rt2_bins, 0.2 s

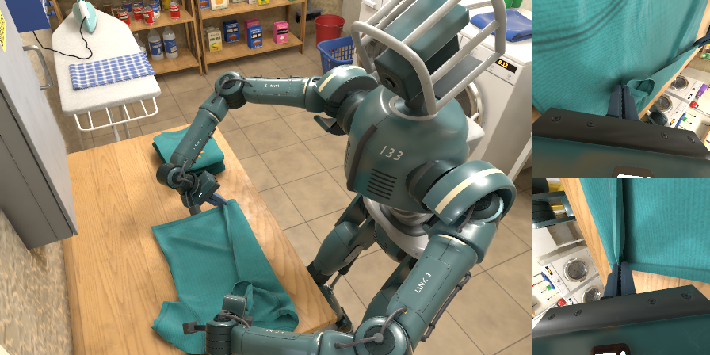R 382 -306 29, -63 1 -77, 77 -1 -63, 3. L 473 48 20, -35 -57 -74, -46 -58 66, 2. Base. Camera 622 536 928, -31 -67 -68, -91 42 0

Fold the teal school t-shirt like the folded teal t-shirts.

0 128 128 128 128 128 128 213 128 128 128 128 130 128 215 128 128 128
